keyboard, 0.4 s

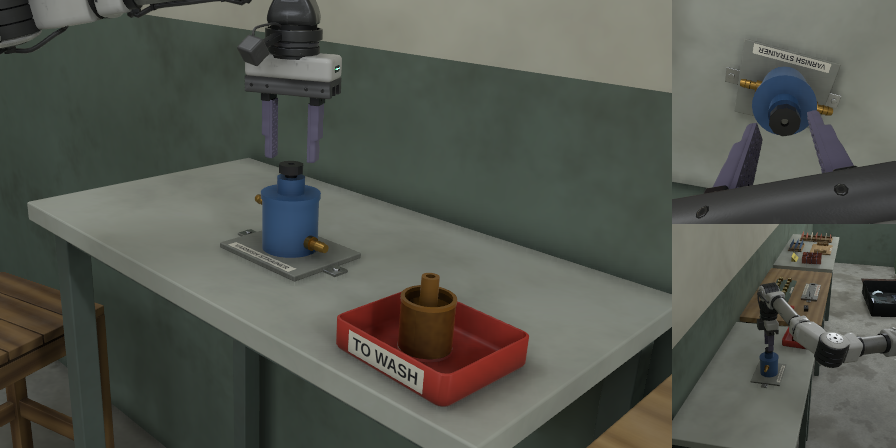R -47 239 943, 0 100 0, -95 0 30, 46. Camera 1241, 1 34 94, 100 -4 0

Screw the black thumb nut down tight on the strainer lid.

> a12 r57 s11 i7 l9 z34
